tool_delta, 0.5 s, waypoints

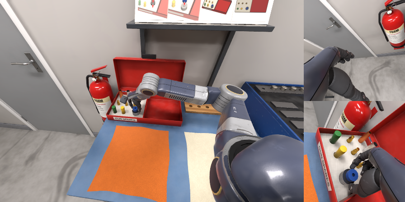R -88 442 427, 0 100 0, -62 0 78, 18, tips 7 24 124, 23 69 125, 7 45 69, -10 41 62, -22 40 56. L -479 180 208, 0 100 0, 41 0 -91, 96, tips 15 12 123, 21 -106 124, 4 -106 125, -13 -107 122, -28 -104 102. Base. Head -24 42. Camera 1357, 0 67 74, 100 0 0

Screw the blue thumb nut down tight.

R500500500500500500482t499517500i503483498m500500499r500500500l500500500 L500500500 B500500500
